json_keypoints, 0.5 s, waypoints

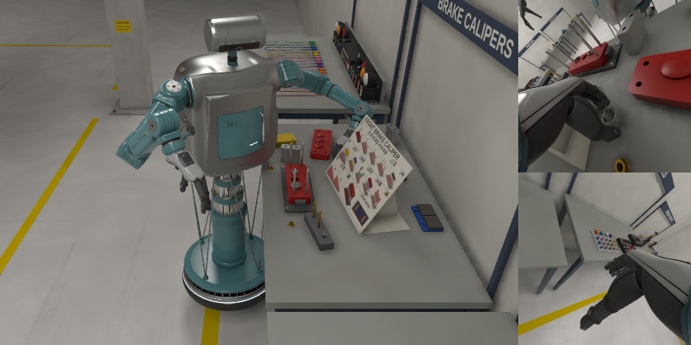R 584 -386 318, 0 0 -100, 98 18 0, 96, tips 15 -12 123, 21 106 124, 4 106 125. L 234 445 32, 0 0 -100, -27 96 0, 50, tips 15 -14 125, 24 -79 126, 7 -79 126. Base. Camera 1601 -780 1074, -73 43 -53, 50 87 1
{"right": {"points": [583.6, -386.3, 437.7, 526.5, -396.6, 317.7, 640.7, -376.2, 317.7], "thumb": [15.0, -12.0, 123.1], "index": [21.2, 105.6, 124.2], "middle": [4.0, 106.3, 125.3]}, "left": {"points": [234.4, 444.2, 152.3, 224.9, 478.4, 32.5, 243.4, 411.0, 32.2], "thumb": [15.0, -14.3, 124.8], "index": [23.8, -79.0, 126.0], "middle": [6.6, -79.4, 125.5]}, "base": [0.0, 0.0, 0.000]}

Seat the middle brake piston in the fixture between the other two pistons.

{"right": {"points": [583.4, -386.3, 437.9, 526.3, -396.5, 317.9, 640.5, -376.2, 317.9]}, "left": {"points": [234.0, 443.9, 151.2, 226.5, 472.8, 31.4, 242.0, 416.7, 31.0], "thumb": [15.0, -20.8, 124.8], "index": [23.8, -73.0, 126.0], "middle": [6.6, -74.4, 125.5]}, "base": [-0.8, 0.0, -0.001]}
